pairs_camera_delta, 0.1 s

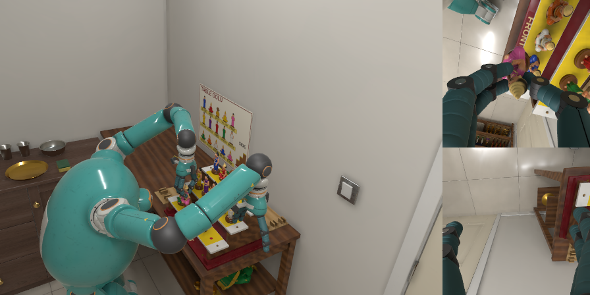R 92 259 1056, -5 89 46, -52 -41 75, 126, tips 0 -75 145, 12 75 146, -12 74 146. L -138 177 1378, -4 89 45, 67 -31 67, 9, tips 0 14 145, 12 -12 147, -12 -13 146. Base. Camera 1907, 5 -89 -45

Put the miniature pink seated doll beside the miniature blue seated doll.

R: position x=-1 y=+0 z=-1 thumb thumb_x=+0 thumb_y=-1 thumb_z=+0 index index_x=+0 index_y=+0 index_z=+0 middle middle_x=+0 middle_y=+0 middle_z=+0 | L: position x=-1 y=+0 z=-1 rotation rx=+0.0 ry=+0.0 rz=+0.0 grip=-9 thumb thumb_x=+0 thumb_y=-10 thumb_z=-4 index index_x=+0 index_y=+8 index_z=-3 middle middle_x=+0 middle_y=+7 middle_z=-2 | base forward=+0 left=-28 turn_left=+0.0
